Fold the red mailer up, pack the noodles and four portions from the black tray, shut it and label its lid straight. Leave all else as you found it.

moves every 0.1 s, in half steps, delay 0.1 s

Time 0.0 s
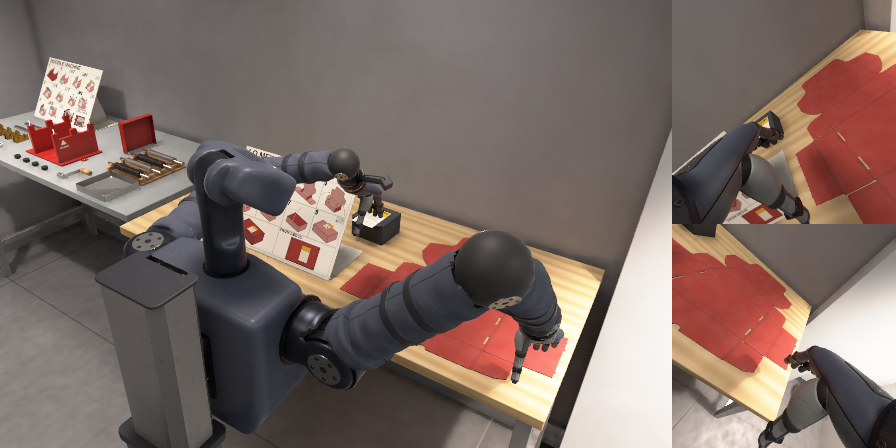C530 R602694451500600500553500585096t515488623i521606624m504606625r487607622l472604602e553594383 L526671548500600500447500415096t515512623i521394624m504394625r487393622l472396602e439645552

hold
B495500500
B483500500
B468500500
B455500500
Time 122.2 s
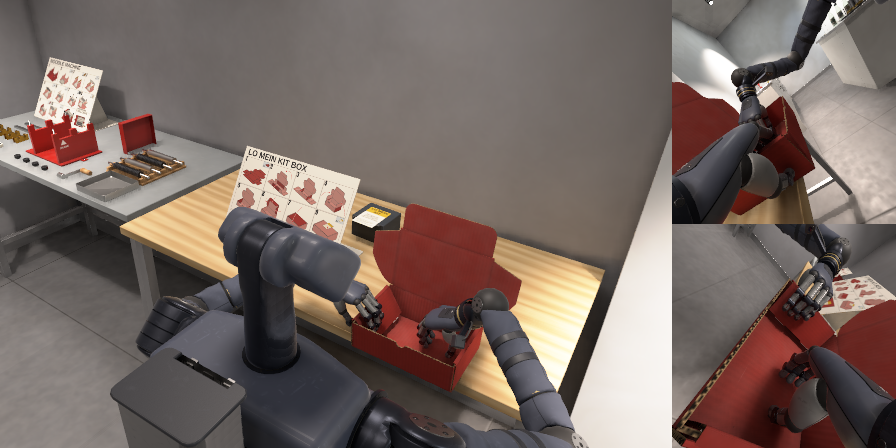C530 R567721487510598515420498560042t515518625i521575625m504574625r488575621l473577610e600693393 L521717499533592479423539551030t515461622i521416627m504416625r488415622l473411609e422703488

Ri500499500 L514500495516500526500t504473485i499513498m500512497r500506500l500503501
L514500495517500527500t503473486i499514496m500514497r500506499l500505501
Rt502504499i500503500 L512504496518500529500r500506499l500503501
L512508496517500527500t503472485r500506499l500499500
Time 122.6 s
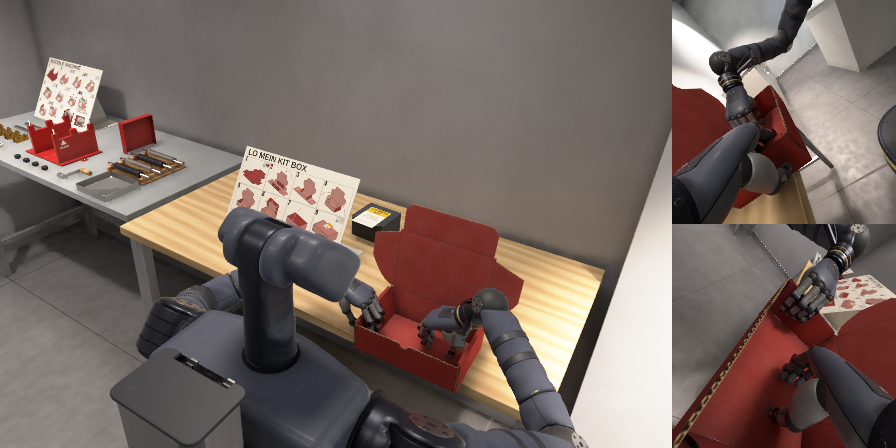C530 R568721487510598515420499561039t514518625i521571625m504574625r488575621l473577610e600693394 L522717499515598491418518555016t517454620i520423626m504424624r488423621l473415610e426698492

Ri501504501 L509510499510498517500t503470483l500499500
R502520499t503504500 Lt503468482i500512498l500498499
Ri501504502 Lt503468481r500501500
Ri501505502 L506514501
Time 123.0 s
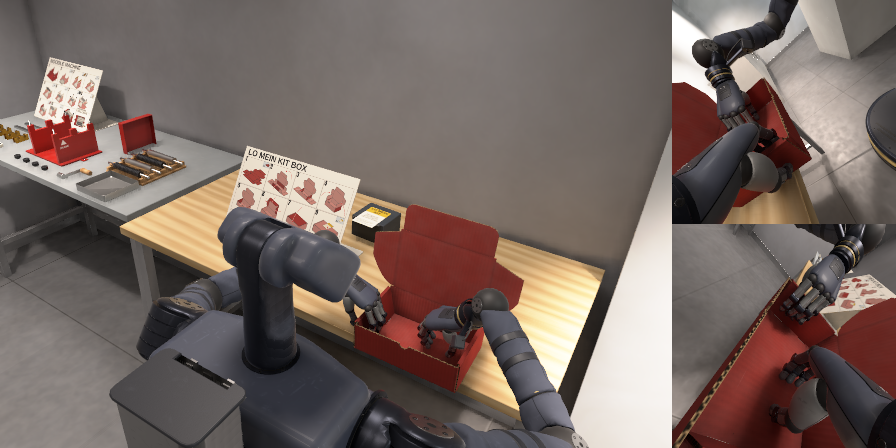C530 R568721487510598515421499561038t514520624i520571624m504574625r488575621l473577610e600693393 L522717498506600497417507555015t516455622i521425625m504425624r488425621l473414610e429694494

Rt503502500i502506502
R502520499497500500500 L507514500502500506500
Ri502507501 L515514497509498516500
Rt501500500i502508501 L521514492515494524500
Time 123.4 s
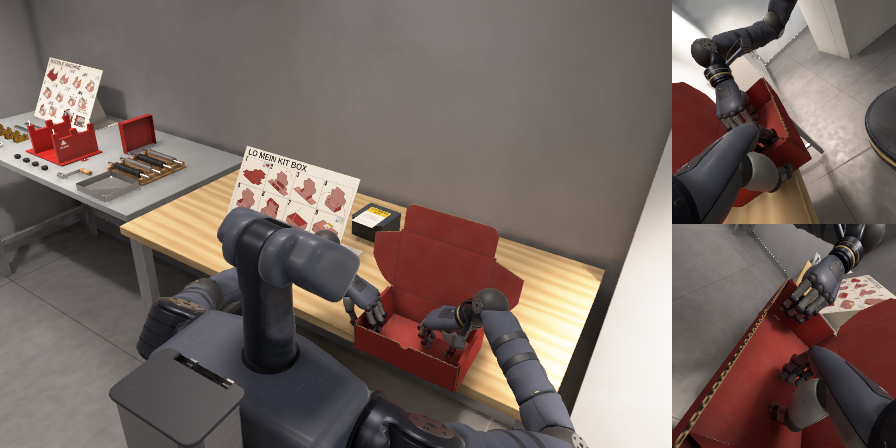C530 R568721487510598516421499561036t516522624i521571625m504574625r488575621l473577610e600693393 L522717498505600498417505555015t516455622i521425625m504425623r488425621l473415610e430694494

Rt501499500i502509501 L518514494505496511500t504467479i500512498m501510499r500503500
Rt500499501 L512514496491498491500r500501500
Rt500499501i502510502 L506512501486498481500r500499501
Ri501511502 L504510502482500476500e469520485
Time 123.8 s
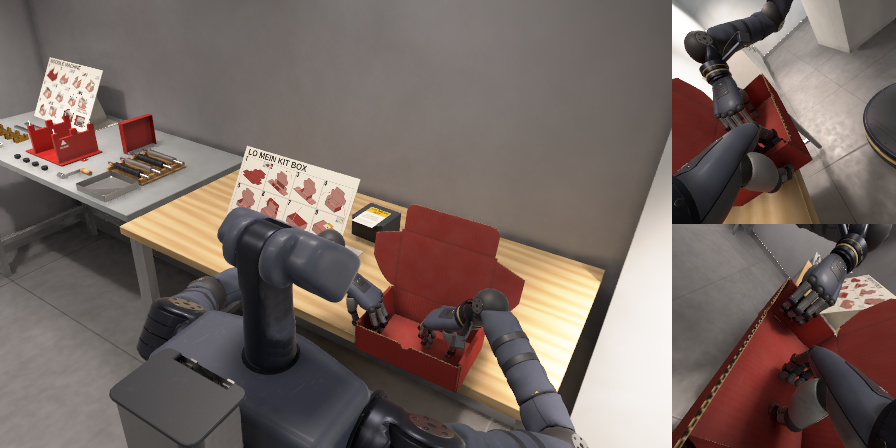C530 R568721487510598515421499561037t516521624i521571625m504574625r488575621l473577610e600693393 L523717498504600499415504553015t517457623i521427625m505427624r488426621l473415610e432693495

R502522499t500499500 L506508501481500474500
Rt500499500i501512501 L506506501483500473500
Ri501513501 L506502501484500474500t504470481i499512497m500510497r500499500
Rt501499500i502514501 L506500501484498477500t503470482i499510498l499499500
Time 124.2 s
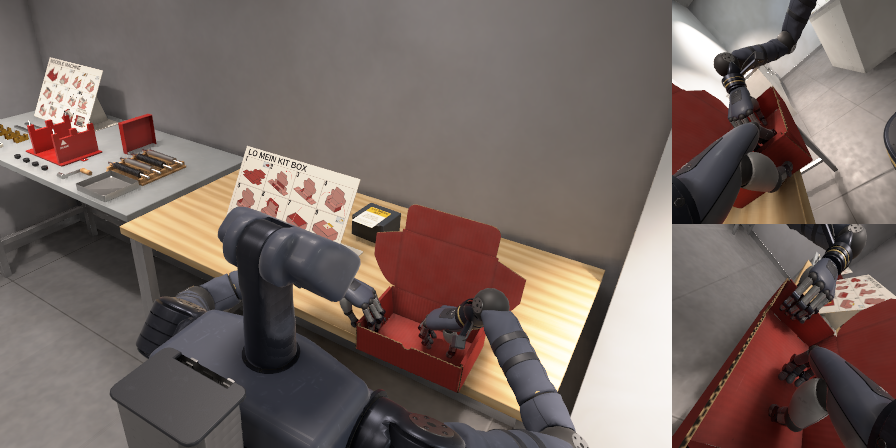C530 R568721487510598515421499561038t515520625i521571625m504574625r488575621l473577610e601693393 L523717498522597487419526552010t517453621i521428625m505428624r488425622l473413610e425698492

Ri502514501 L504498502485498479500i499508498m500507498l500502501
Ri502514501 L504498502489498481500t503470482r500502499l500504501
Ll500506502
Ri501514501 L507496500495496496500
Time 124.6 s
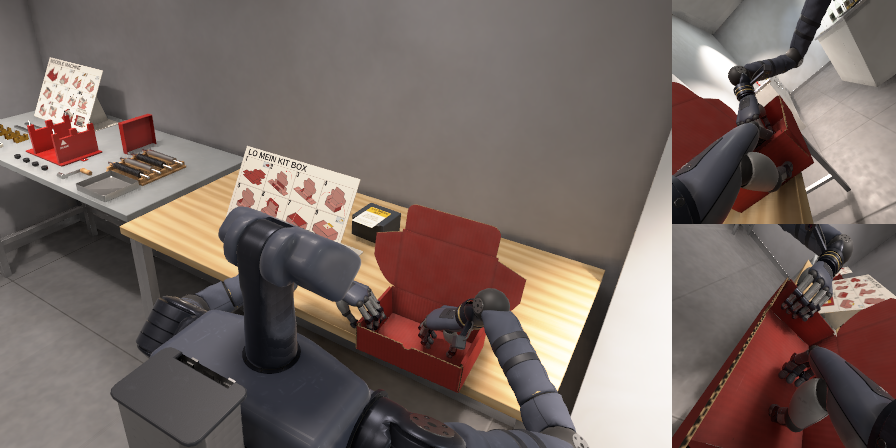C530 R568721487510598515421499561039t515520624i521573625m504574625r488575621l473577610e601693393 L523717498533592480423539551010t517454622i520429624m505429624r488425621l473410609e423702488

L510498497503496508500m500507497
L512502496510498517500r500499500
Rt502498500i501514502 L514504495512498523500l500505501
L514506495513496525500l500502501
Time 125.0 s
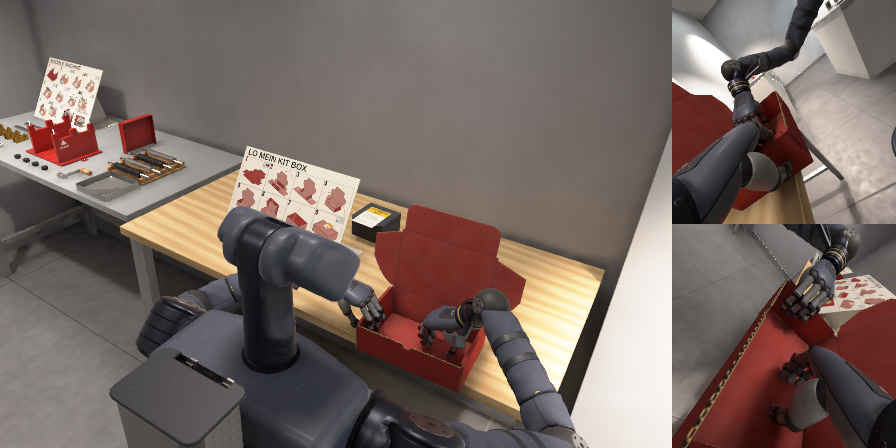C530 R568721487510598515421499561040t514519624i521574625m504574625r488575621l473577610e601693393 L523717498524596486420528552009t517453622i520429624m504429624r488426621l473413610e424700490

L514510495514498527500r500502500
Rt500501500 L514512495514498527500l500498499
Rt499501500i502514501 L514512495510498517500i500509498m500508498r500501500l500497499
L510512497503500508500r500497501l500499500
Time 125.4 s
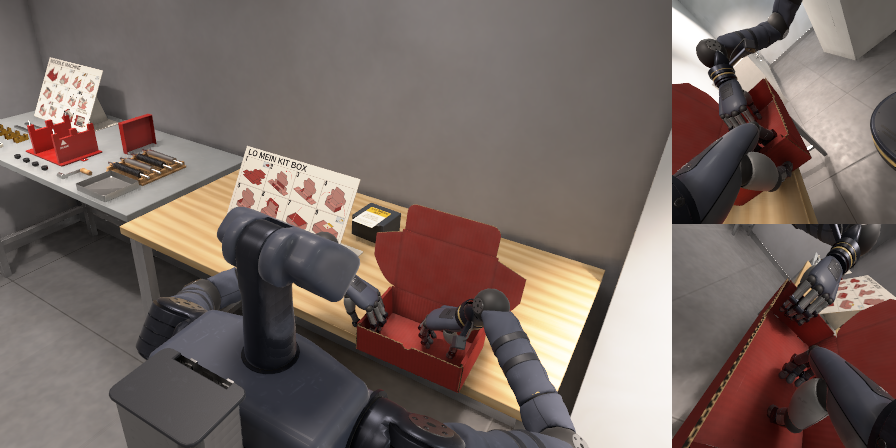C530 R568721487510598516421498561041t516518624i521573626m504574625r488575621l473577610e601693393 L523717498507600497416507553009t517453622i520429624m505429623r488427621l473414610e429695494

Lt504469480i500508499m500506499
Ri502515500
L512512496501498504500r500501500l500499500
L517512493508498514500r500503499
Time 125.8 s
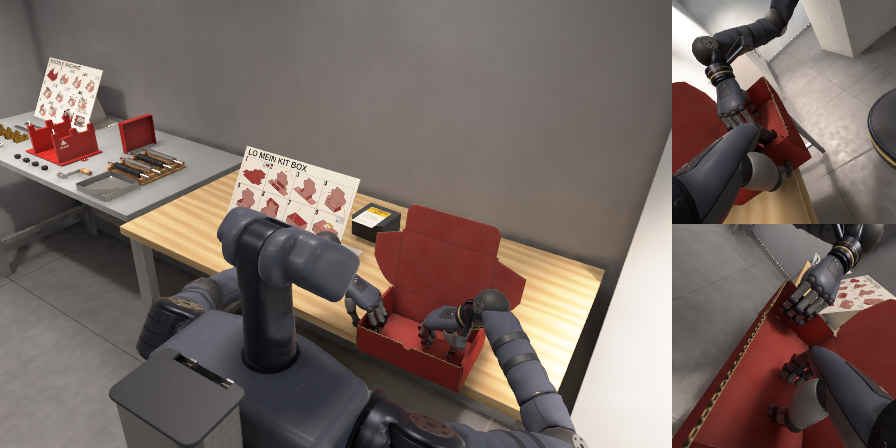C530 R568721487510598516421498561041t515519624i521574625m504574625r488575621l473577610e601693393 L523717498506600498416506553009t517453621i520429624m504429623r488424622l473413610e430694494

Rt500501500 L525512490512496523500r500502499
L521512492505498511500r500499500
Ri502511501 L514510495493500490500
Ri502510501 L506510498484500477500
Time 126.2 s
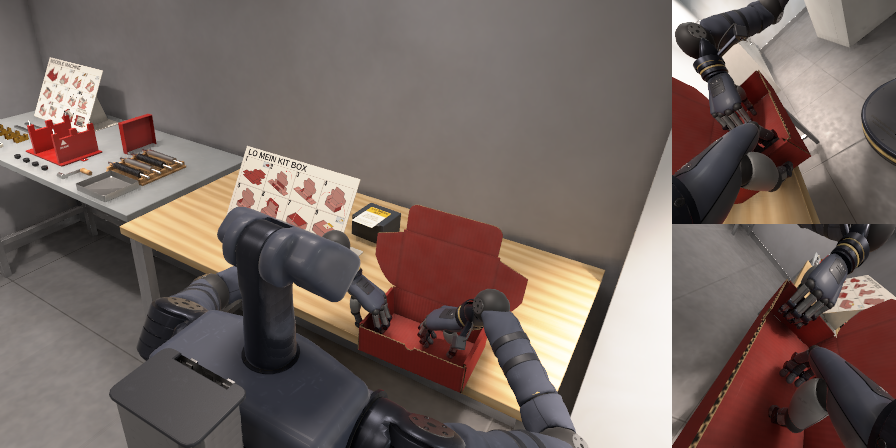C530 R568721487510598516421498561043t514519624i521578625m504574625r488575621l473577610e601693393 L524717497499600502415498552010t518454622i521429624m504429623r488425621l473413610e434692496

Ri502508501 L506508501481500474500r500501500
L506504501483500473500t503470481r500502500
Rt501502500i502509501 L507502500483500473500t503472482i500509498m500508498
Ri502509501 L506500501483498473500t503472483i500512497m500510498r500505499
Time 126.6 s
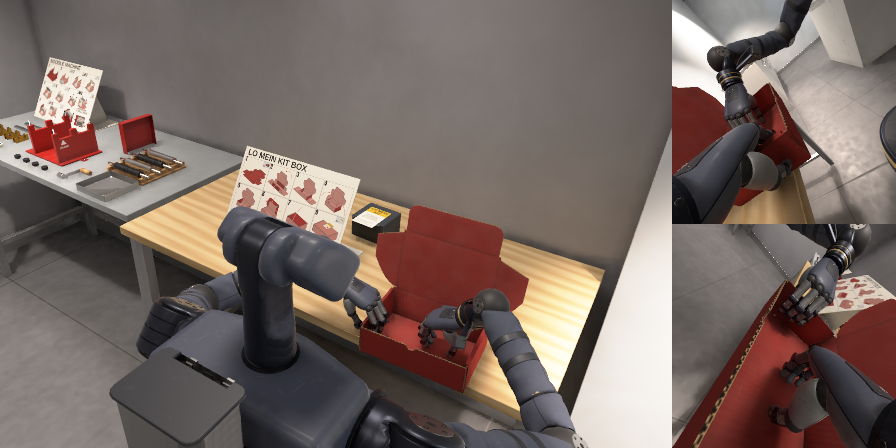C530 R568721487510598516421498561041t514519624i521576625m504574625r488575621l473577610e601693393 L524718497518598490417520551004t518450620i520431624m504431623r488426621l473411609e427697492

L504496502484498474500t503470482i500509497r500505499l499504501
L502496503486496478500i500508498r500505499
Ri502508501 L501498504489496481500t503467479i500507498m500505498r500503500l500506502
Rt502501500 Lt503465478i500506499r500499501l500504501
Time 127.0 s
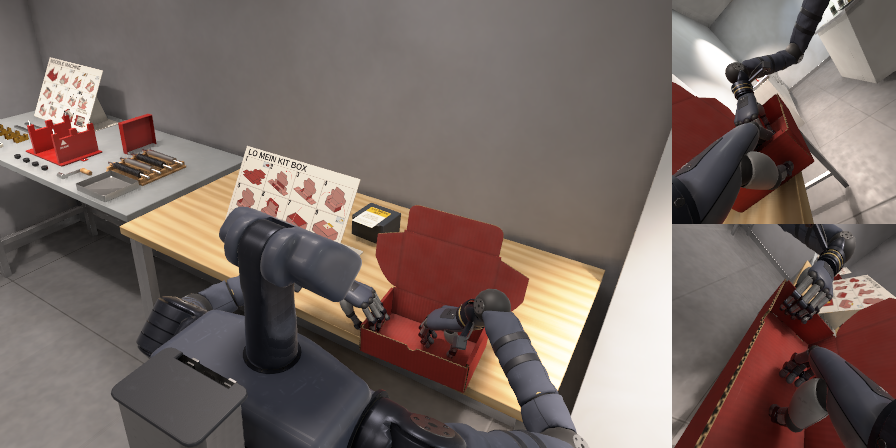C530 R568721487510598516421498561041t514520624i521576625m504574625r488575621l473577610e601693393 L525717497531593482421536550005t518453623i521433623m504434624r488431620l473410609e424701489

Ri502507501 L501500504494496495500r500497501
L504500502501496504500r500496501
Rt502500500i502506501 L507502500506496515500l500505502e506480515
R496522498 L509506499510496520500r500501500
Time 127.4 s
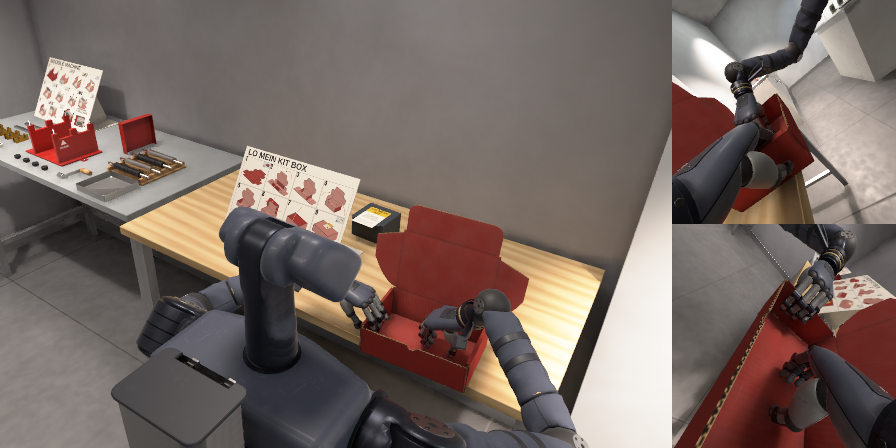C530 R568721487510598516421498561040t515520624i521576625m504574625r488575621l473577610e601693393 L524717497528595484420532551004t518452622i521432624m504433624r488429622l473410609e424701489

L512508496512496523500i499508498m500507497r500503499
L514508495513496525500m500509497
Ri502508501 L514510495513498525500t502469480i500510498r500499500
L512512496509498516500r500499500l500499500
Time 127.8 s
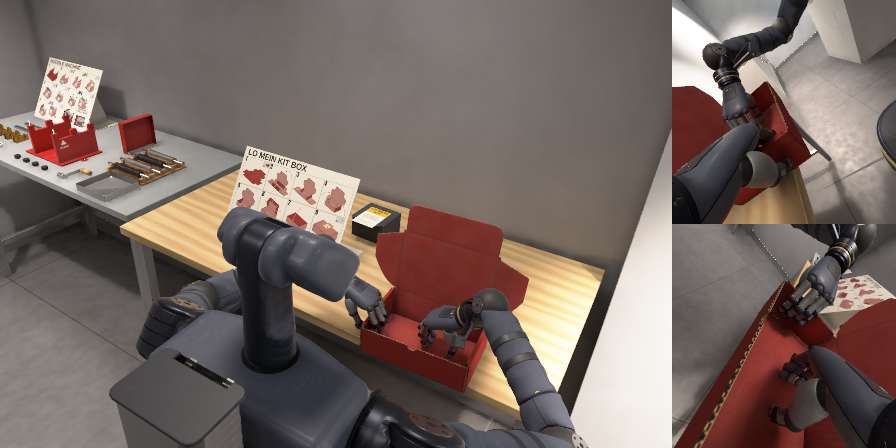C530 R568721487510598516421498561040t515519624i521574625m504574625r488575621l473577610e600693393 L524717497510599495415511552003t518450622i520431624m504432624r488430621l473414610e428695494

R500522497
L510512497500500503500t502469479r500502500
Ll500499500
Lr500501500
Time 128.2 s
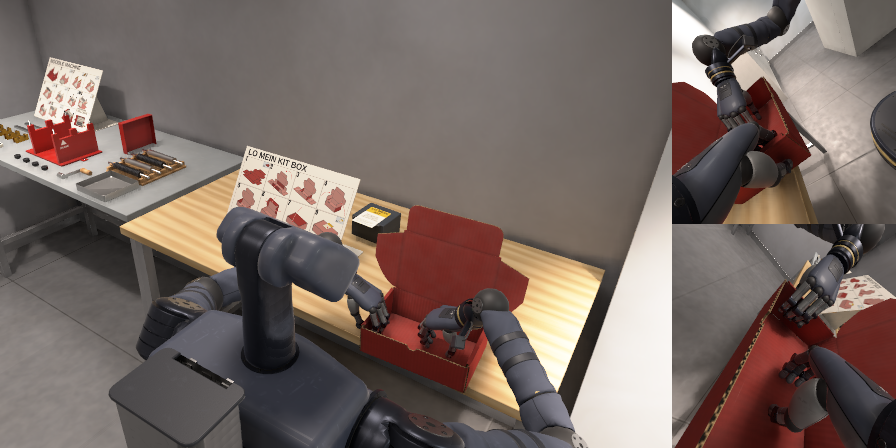C530 R568721487510598516421498561040t515519624i521574625m504574625r488575621l473577610e600693393 L524717497506600498415506552003t518450622i521431624m504432624r488430621l473413610e430693495

Rt501496500i503512501m500504500r500504501l500504500 L509512499t503468479m500508498r500497500
Rt501486500i503522499m500513500r500512501l500512500 L501512504i499509497
R499518498t501483500i503525499r500512500l500510500 L496510508r500499500
R496494501496500501500t500484499i503526498 L497510507t502470480i500511497r500505499
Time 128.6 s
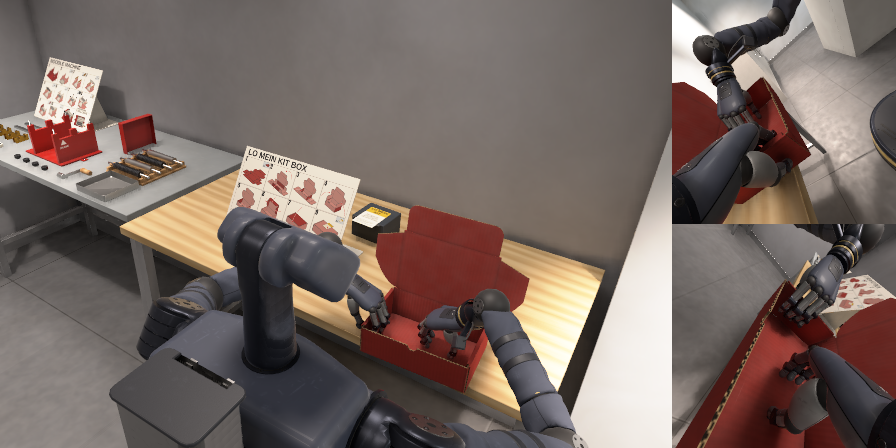C530 R568721487510598516421498561053t516513624i521580626m504582625r488583622l472586610e601693393 L524717497506600498415507552003t518448621i521430624m504431624r488428621l473412610e430693495

R495466506499498506500t500488499i502517498l500502499 L499510506t502469481i500514497m501513497r500505499
R490450517506498515500t500496500i499497500 Li500515496m501514496
R480456524510498525500t499503500i497488501
R475466530511498532500t500506500i498487501 L497510502
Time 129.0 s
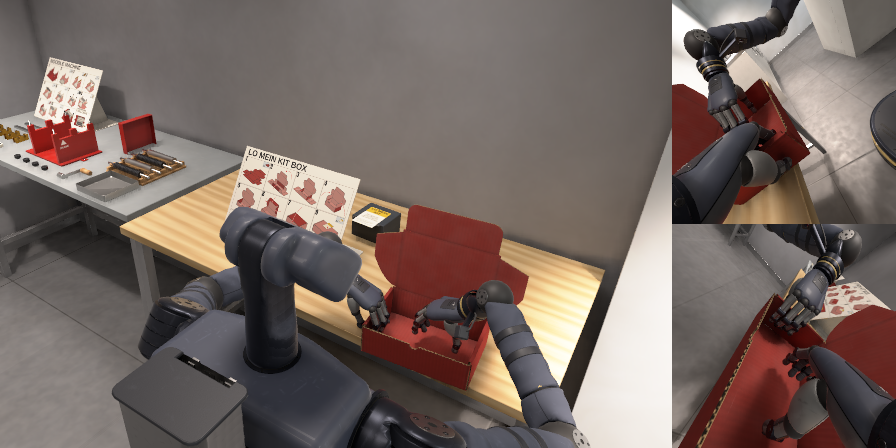C530 R566714489502598518421491560077t515500624i523598624m504587625r488588621l473587610e601692395 L524717498506600497415507552003t518447622i521429624m504429625r488429621l473412610e430693495

R475470530512496533500t500505500i499493501
R477472529513496532500 L498510501
R478472528513498532500
R477474529513498532500
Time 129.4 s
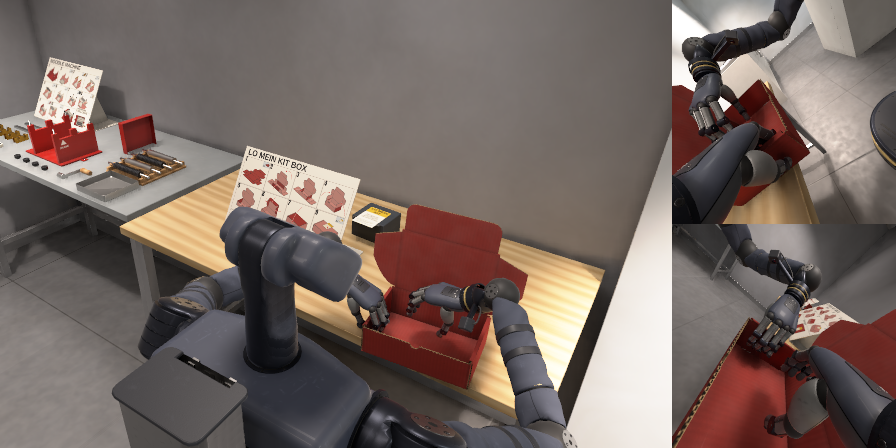C530 R559707496478594526424466556067t515506624i521588626m504587625r488588621l473586610e597695398 L524717498506600497415507552003t519447622i521428624m504429625r488430621l473412610e430693495

R473476531512498531500e478516518
R458486538510498525500e473514527
R446498541507498520500e466516532
R450514533504498512500
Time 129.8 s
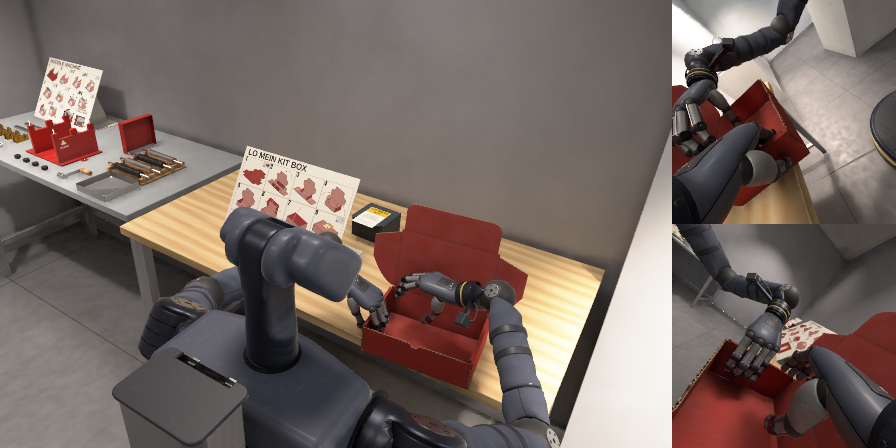C530 R551702503459585533432447551067t515506624i521588626m504587625r488588621l473586610e592699402 L524717498506600497415507552003t519447622i521428624m504429625r488430621l473412610e430693495

R466522522
R484516512
R495508504
hold
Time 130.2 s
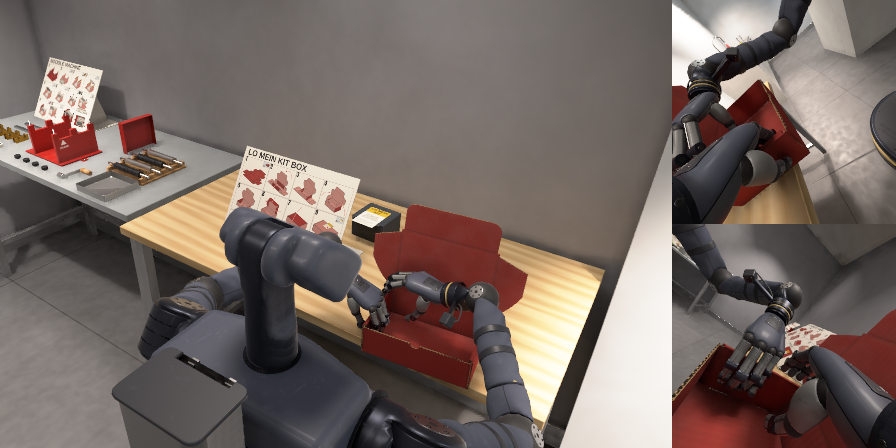C530 R544705507455583534434444550067t515506624i521588626m504587625r488588621l473586610e587701406 L524717498506600497415507552003t519446622i521428624m504429625r488430621l473412610e430694495

hold
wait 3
R502500499 Lt501471481i500517496m500515495
hold
hold
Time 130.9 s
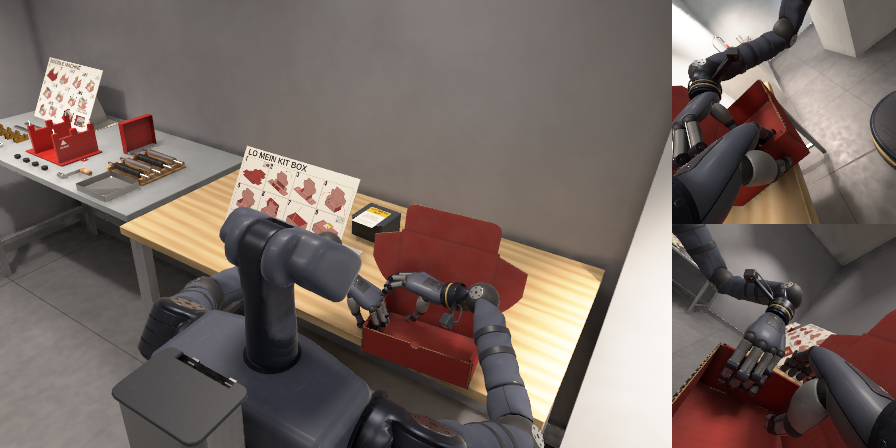C530 R545705507456583534434444550067t515506624i521588626m504587625r488588621l473586610e587702406 L524717498506600497415507552003t519447622i521428624m504429624r488430621l473412610e430694495

hold
R500510507500494500500
R500518510500490500500
R500520507
R500518503500498500500
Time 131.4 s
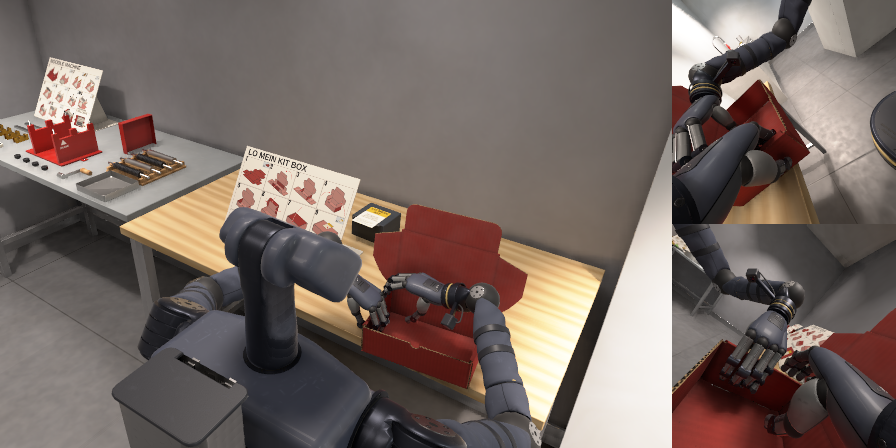C530 R545707508454583532432444548067t515506624i521588626m504587625r488588621l473586610e585701408 L524717498506600497415507552003t518447622i521428624m504430624r488430621l473412610e430694495

R500516500
R500518500
R498518501i500498500
Ri499497500m500497501
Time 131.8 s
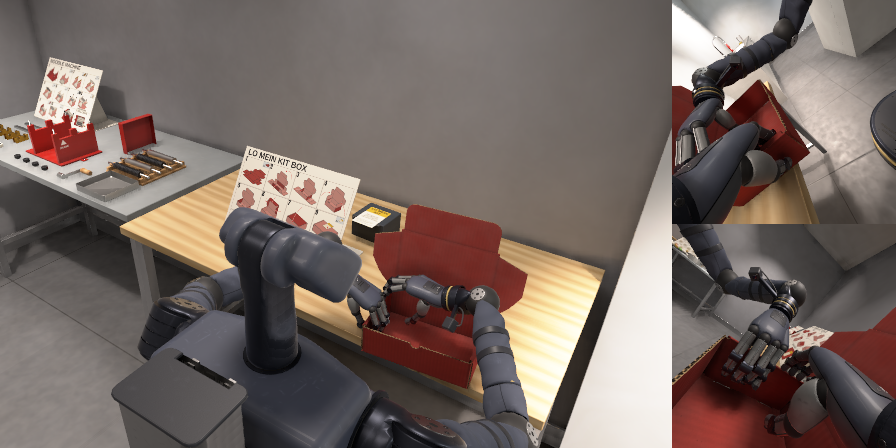C530 R545709508453582533432443546069t515506624i521590625m504590625r488588621l473586610e585702408 L524717498506600497415507552003t518447622i521428624m504430624r488430621l473412610e430693495

Ri499496500m500496501
Rm500495501
Ri500495500 Lt500477487i500512497m501512496r500503500
R500518503m500494501 Lt500492496i500504499m500504499r500501500
R500520503i500495500 Lt500501500i500499500m500499500r500499500l500499500
R500524503m500493501 Lt500502500i500498500m500498500r500498500l500498499
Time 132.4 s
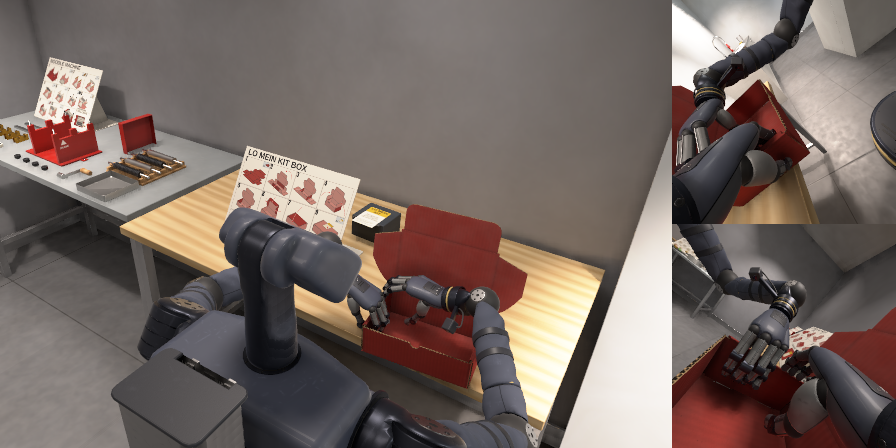C530 R545709508453582533433442546069t515506624i521589625m504590625r488588621l473586610e584702408 L524717498506600498415507552004t518448622i521428624m504429624r488430621l473412610e430694495

R500530503i500495500 Lt500503500i500497500m500497500r500496500l500497499
R501532502i500494500 Lt500504500i500496500m500496500r500495500l500495498
R501534502m500491500 Lt498524502i500488501m500489501r500490500l499490496
R500534503i500492500m500489500 Lt498527502i500490501r500494500
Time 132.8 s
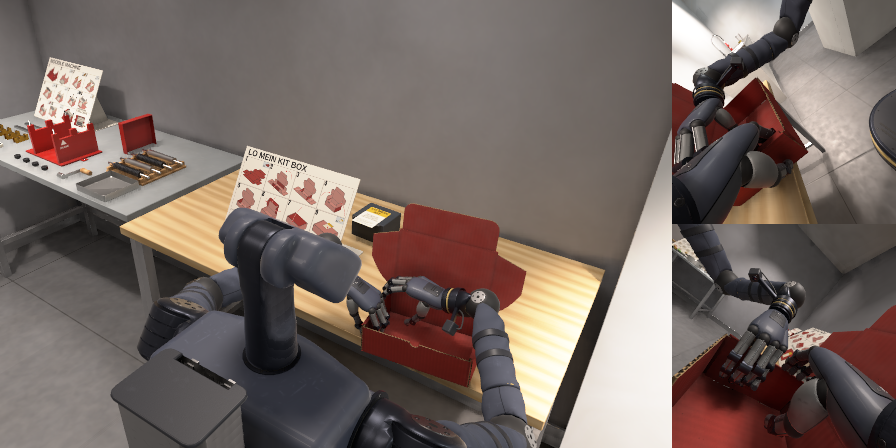C530 R545709508452581534433441545070t515506624i521590625m504592625r488588621l473587610e584703408 L524718498505600498415506552013t518452622i521423624m504425625r488425621l473409609e430694495

R498532501i500491501 Lt498523501i500496500m500496500r500498500l499495498
R498520501m500487501 Lt498512500i500503500m500503500r500503500l499500500
R500506503i500490501 Lt499506500i500505500m500506500r500505500l500502501
R500492503i500490500m501487500 Li500506500m500507500l500503501
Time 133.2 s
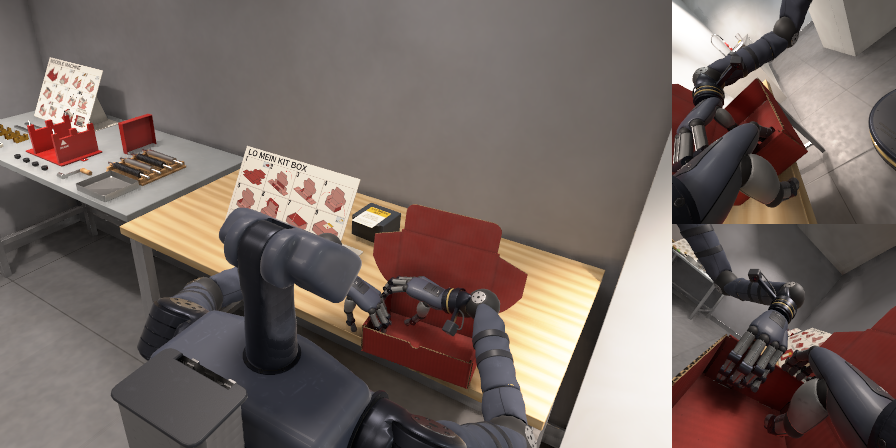C530 R545709508452581534433441545068t515506624i521589625m504590625r488588621l473587610e584703407 L524718498505600498415506552045t516478624i521418625m504420625r488422621l472406608e430694495

R504478499m500489500 L501496502i500506500l500504501
R525456487 L500468500i500505500l499502501
R546434475i500504500m500501500 L502436499500498500500l500506501
R555432460496504495500i500507500m500508500 L505418494499494498500i500502500l500507500
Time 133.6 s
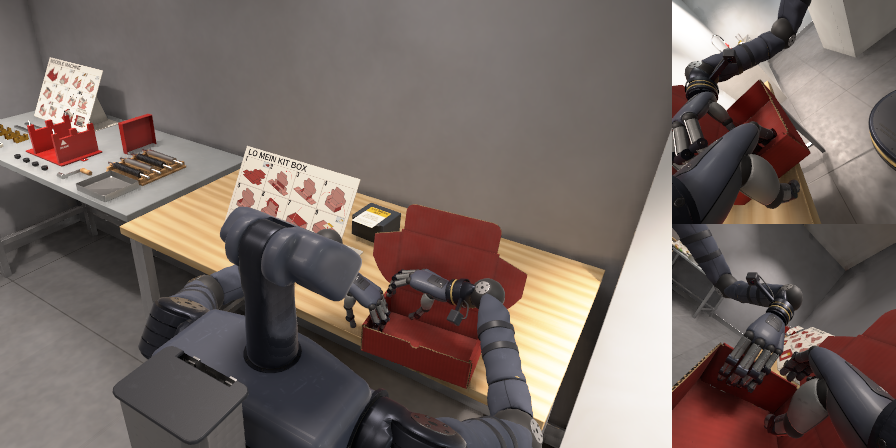C530 R548702507454583532432444547058t515506624i521580625m504578626r488588621l473587610e586700408 L524714498505600498415506552041t515480624i521424625m504425625r488425621l472410609e430693495

R551446448493510493500m500508500e550472457 L509418489500488497500l500505500
R540468439487518489500m500506500e553478440 L516442481499476496500l500505500
R529490435485522486500 L522470476497468492500l500506500
R524500431484522484500i500501500 L526486474497464490500l500506500
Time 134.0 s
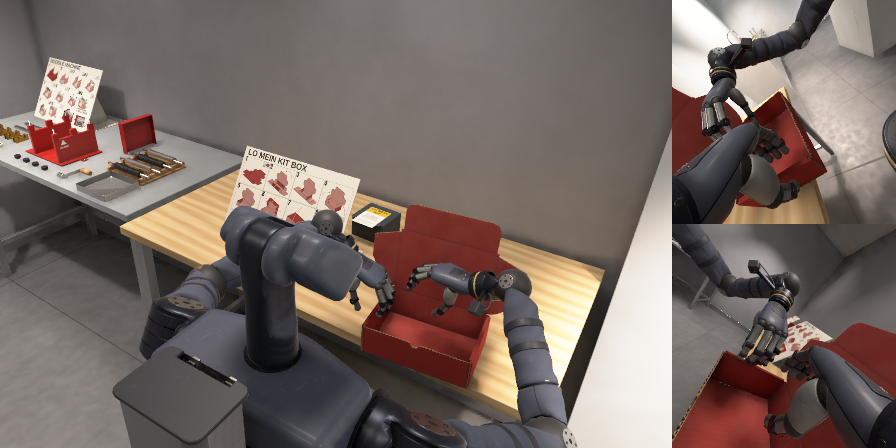C530 R558692495463588530434452557066t515506624i521587625m504587626r488588621l473587610e597694399 L527699495508600498409508540040t515481624i521426625m504425625r488425621l472418609e432687498

R523502432482524486500 L526488474497464490500
R521502433482524486500 L526488474497464490500
R521504433484524484500 L527488473499464491500
R520506432484524484500 L526490471499464491500
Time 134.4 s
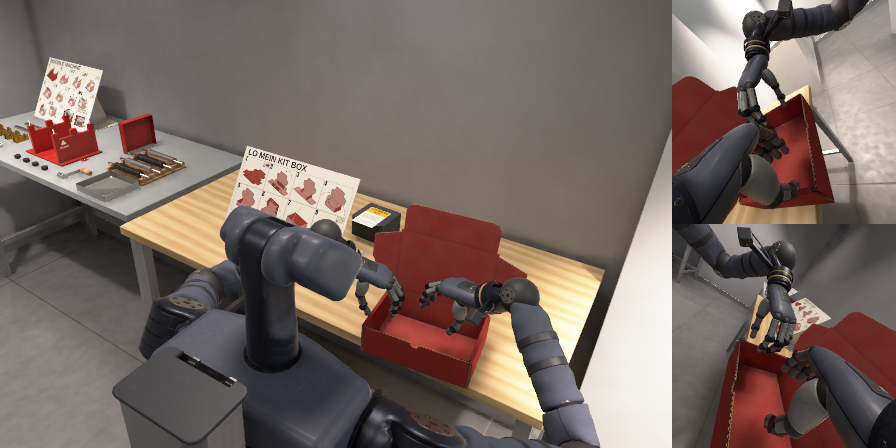C530 R564693480478594525441467574066t515506624i521587625m504587626r488588621l473587610e605691384 L533696490516599499402516514040t515481624i521426625m504425625r488425621l472423609e431689497

R516508434485520486500 L522494469497466492500
R503516446490512493500 L510508463498476494500
R491524460495506496500 L498518462499486496500
R492518479 L492516476
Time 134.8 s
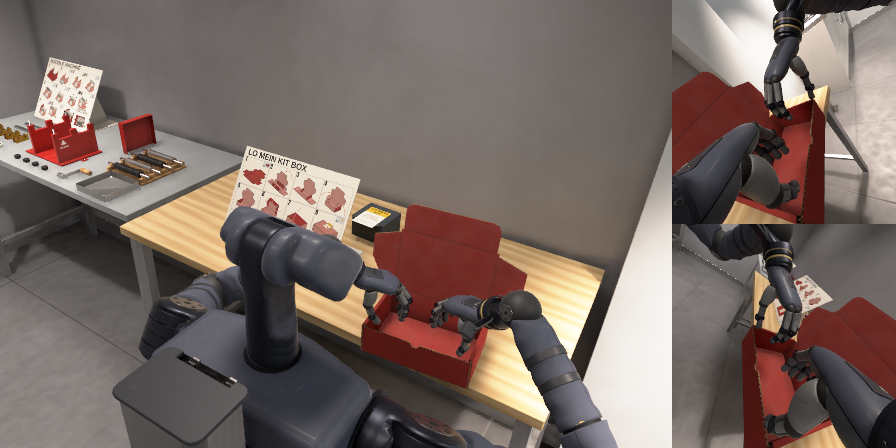C530 R567696467489598519449478583066t515506624i521587625m504587626r488588621l473587610e609687372 L536697483521598502403521492040t515481624i521426625m504425625r488425621l472423609e434692496

R497506492
L500502500
hold
hold
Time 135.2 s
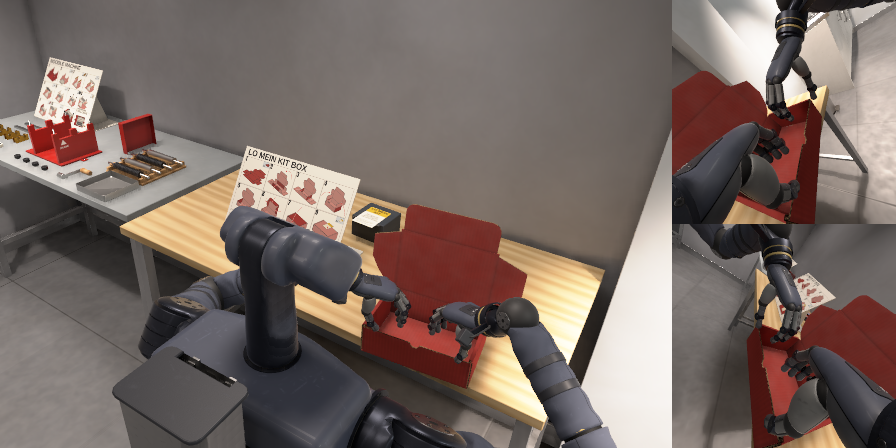C530 R566697465489598518449479583066t515506624i521587625m504587626r488588621l473587610e610688369 L536698481521598502403522491040t515481624i521426625m504425625r488425621l472423609e433693495

hold
L499500498
R497498500 L498500497
hold
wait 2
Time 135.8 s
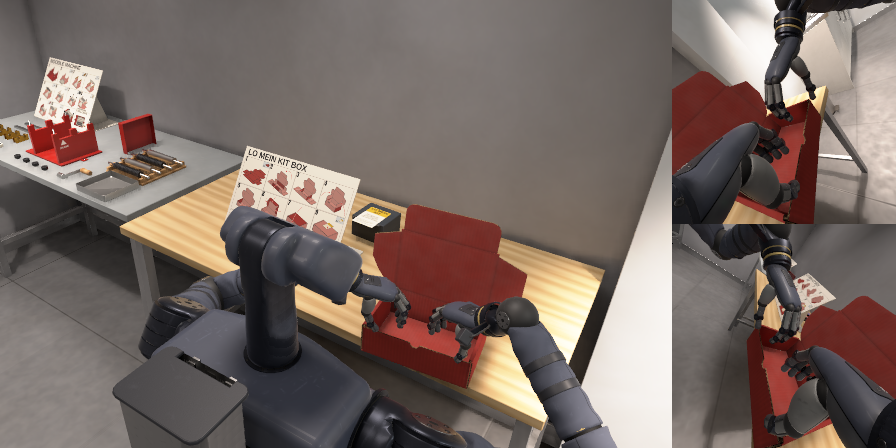C530 R566697465489598518449479583066t515506624i521587625m504587626r488588621l473587610e610688369 L535698480521598502403522491040t515481624i521426625m504425625r488425621l472423609e433694495

R527500510502492503500 L491500526499508496500t500508500i500492500m500492500r500492500l501495500
R553502519507482507500 L483500554499516491500t500513500i500487500m500487500r500487500l500487500
R570502526510476510500 L475500575498524487500r500489500
R578502530510474510500 L474500583498528484500
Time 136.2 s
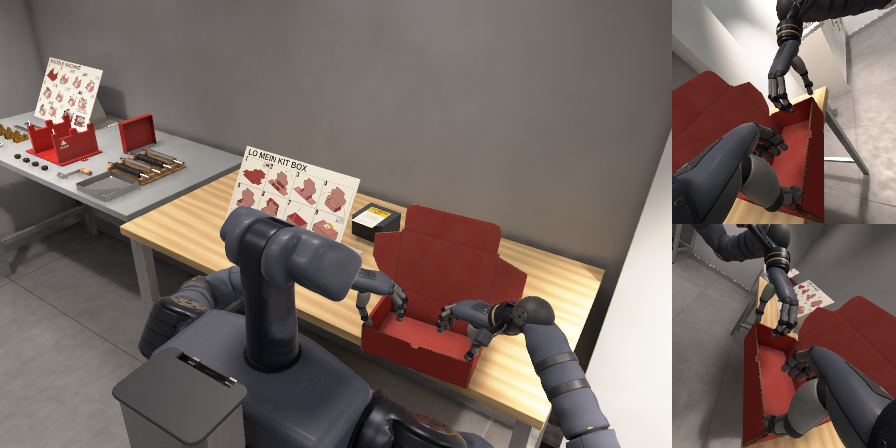C530 R573697467484597520443474578066t515506624i521587625m504587626r488588621l473587610e610688369 L533698487525597500403525499059t515489624i521416625m504416625r488415622l472413610e428693495

R584500531511472509500 L474502588498528484500
R584502531511472509500 L474504588498528484500
R580512529511474509500 L475510582499526486500
R568522525510478507500 L479520570501524487500
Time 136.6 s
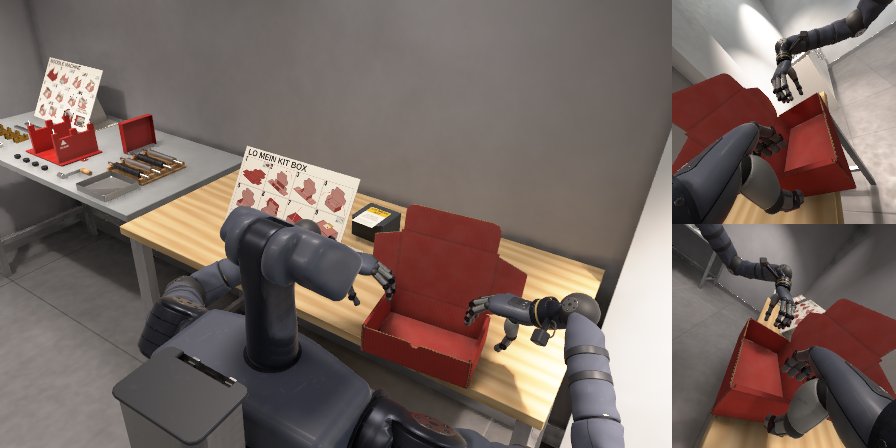C530 R590698474472593524431463562066t515506624i521587625m504587626r488588621l473587610e608689377 L528698506536593492409537518066t515493624i521413625m504413625r488412621l472410609e420692493

R541534515505486504500 L488532541500514493500
R515540504 L495542514
R502536499 L500536500
R499526498 L500524497502500499500
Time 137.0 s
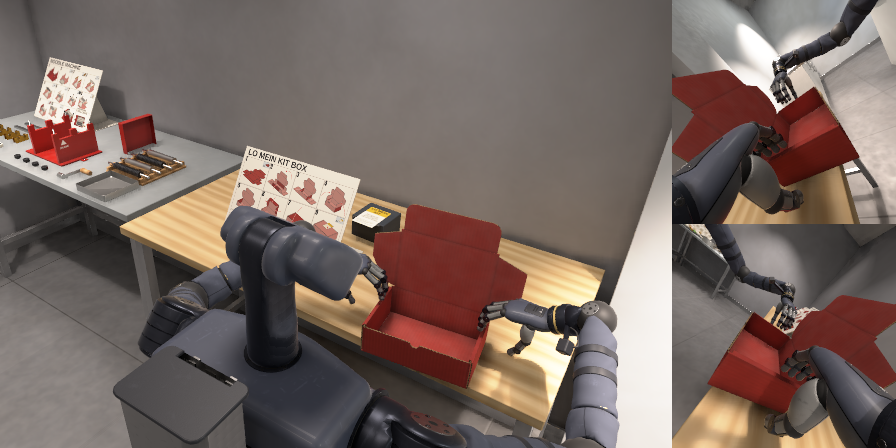C530 R597705477467591524427459554066t515506624i521587625m504587626r488588621l473587610e606690385 L525706513539591488412541526066t515493624i521413625m504413625r488412621l472410609e421695492

R500522500500500500500 L499522498
R501524502 L500530500
R501530502 L503534500m501503501
R501532502i500498500m500497500 L504538499
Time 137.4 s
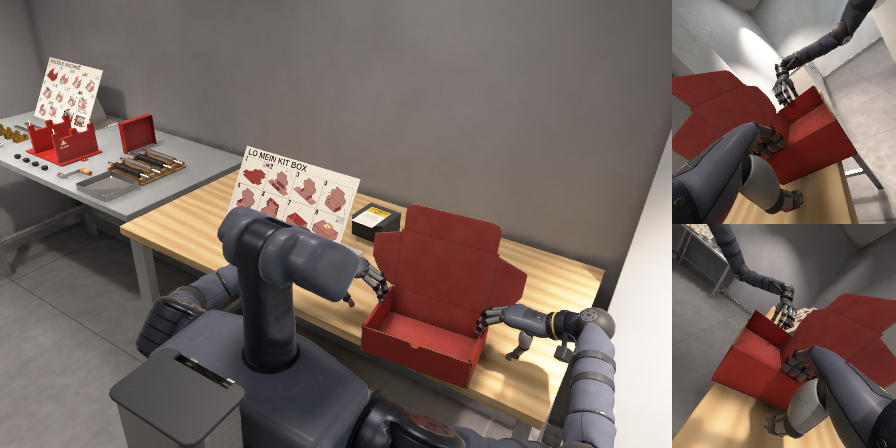C530 R597707477467591526427458554069t515506624i521589625m504590625r488588621l473587610e605691384 L525707513543590489414544526068t515493624i521411625m504409624r488412621l472410609e420697491

R501530502 L504538499499502508500m501506502
R502526503i500496501m500494501r500499501 L504532499i500504500m500507502
R502514503i500495501r500499501 L504518499i500505501m501508503
R502496503m500493501 L504502499i500506501m501509502
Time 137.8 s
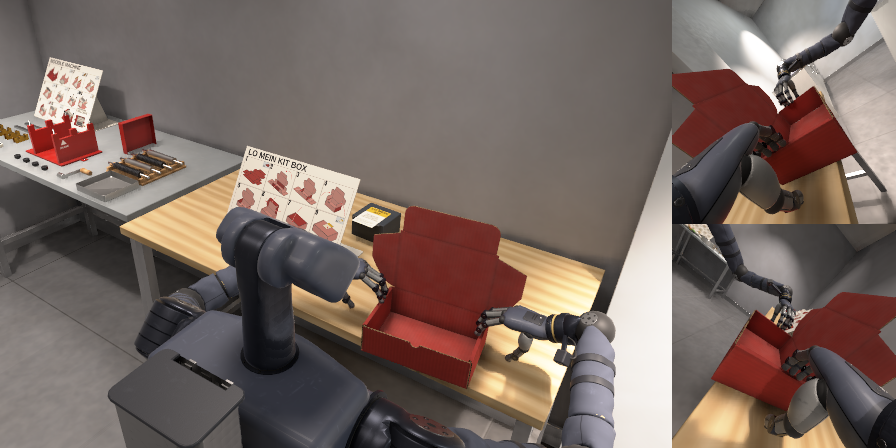C530 R597708477466590527427457553070t515506624i521590625m504591625r488589621l473587610e604692384 L525708513544589489415545526070t515494624i521410625m503408624r488412621l472410609e420698490

R502470503i500495500m501493501r500499501 L504476499m501510502
R500444500i500496500m501494501e515468504 L503450498
R489420495498504497500i500499500m500499500 L505420486500496507500i501500500m500502500
R474416492496510495500i500502500m500503500r500500499 L507416473500490507500i500498500m500496499
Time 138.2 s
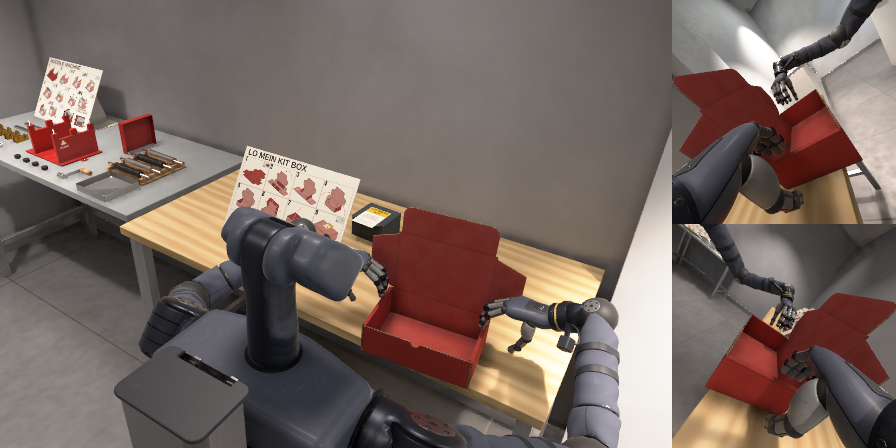C530 R597700477467591524427459555063t515506624i521585626m505584626r488588622l473587610e606689385 L526700513540591488413542526062t515494624i521415626m504418627r488412621l472410609e421695492

R451446486491518491500 L518446450501482512500e499464516
R426484482489526491500 L529484430502474516500
R415506478489530491500 L533504419502470516500
R415510478489530491500 L534510417502470516500m500499500
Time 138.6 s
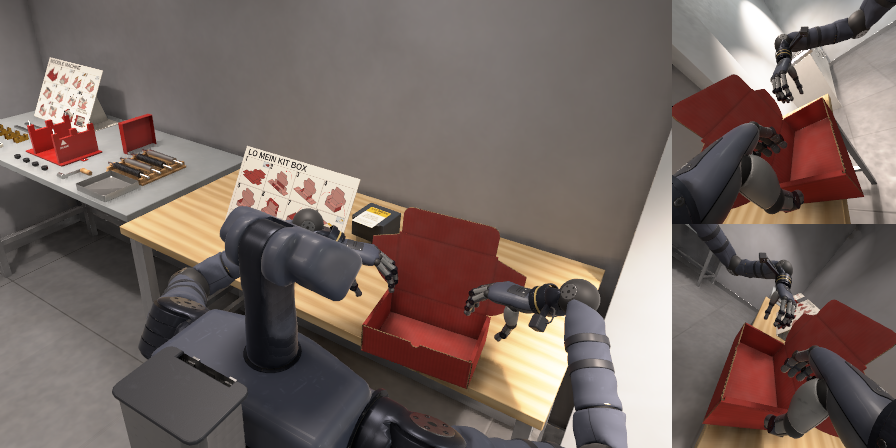C530 R585691474477595523434468568066t515506624i521587626m504587626r488587621l473588610e609686379 L530692502532595495406532512065t515494624i521413626m504413626r488412621l472410609e422688496

R415512478489530491500 L532514418502470516500
R421518476489528491500 L528516423501472514500
R442524470493518493500 L512522437500482507500
R466526470 L494524455
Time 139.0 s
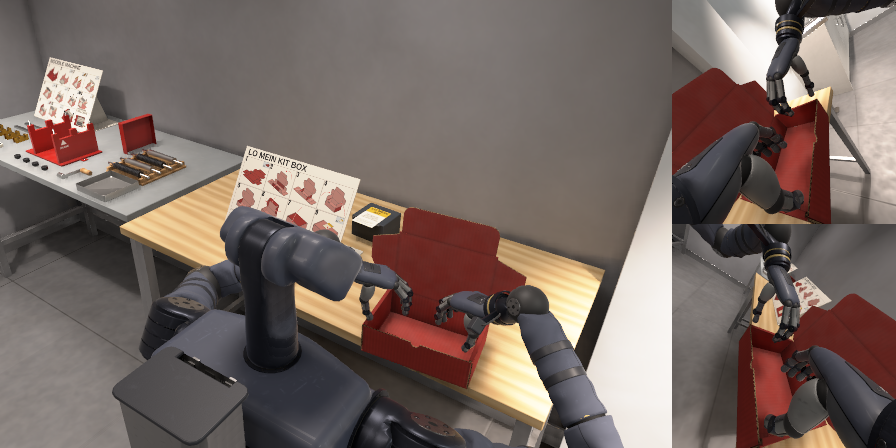C530 R568694468489598518448478582066t515506624i521587626m504587626r488588621l473588610e610685373 L536695485522598502403522493066t515494624i521413626m504413626r488412621l472410609e430688498

R483518480 L491518474500498500500
hold
hold
hold
